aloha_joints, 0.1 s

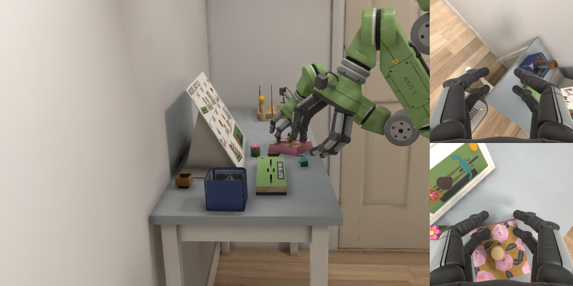R joints 28 -23 60 88 134 110 -111, 478 -458 54, 40 -41 -82, -72 -70 0, 42, tips 19 -29 146, 18 29 146, -18 29 147, -18 -29 147. L joints -1 -36 90 94 109 161 -117, 459 191 200, 50 -1 -87, 60 -72 35, 42, tips 18 29 147, 18 -29 146, -18 -29 146, -18 30 147. Torso joints 601. Base. Camera 567 1075 457, 9 -96 -27, -100 -8 -5
[-0.016, -0.632, 1.569, 1.633, 1.898, 2.807, -2.036, 0.34, 0.018, 0.029, 0.147, 0.018, -0.029, 0.146, -0.018, -0.029, 0.146, -0.018, 0.030, 0.147, 0.485, -0.401, 1.042, 1.527, 2.338, 1.928, -1.937, 0.33, 0.019, -0.029, 0.146, 0.018, 0.029, 0.146, -0.018, 0.029, 0.147, -0.018, -0.029, 0.147, 0.601, 0.000, 0.000, 0.000]

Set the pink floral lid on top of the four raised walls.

[-0.016, -0.634, 1.571, 1.634, 1.897, 2.807, -2.037, 0.34, 0.018, 0.029, 0.147, 0.018, -0.029, 0.146, -0.018, -0.029, 0.146, -0.018, 0.029, 0.147, 0.487, -0.403, 1.061, 1.528, 2.327, 1.952, -1.954, 0.33, 0.019, -0.029, 0.146, 0.018, 0.029, 0.146, -0.018, 0.029, 0.147, -0.018, -0.029, 0.146, 0.601, 0.000, 0.000, 0.000]
